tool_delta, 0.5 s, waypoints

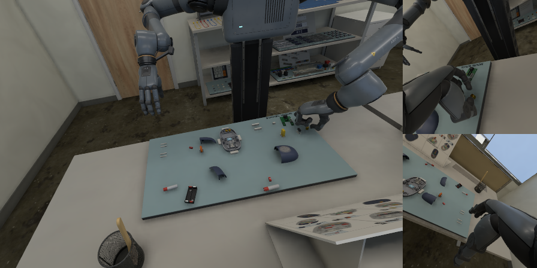R -213 356 649, 0 100 0, -3 0 -100, 96, tips 17 -13 122, 29 106 124, 6 107 125, -18 107 121. L 321 482 566, -3 100 5, 75 5 -66, 7, tips 18 -29 107, 25 -63 109, 6 -44 74, -13 -40 67. Base. Camera 1259, -9 63 77, 99 14 0

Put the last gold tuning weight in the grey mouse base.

R500500500 L500500506500499500501t500500500i500500500m500500500r500500500
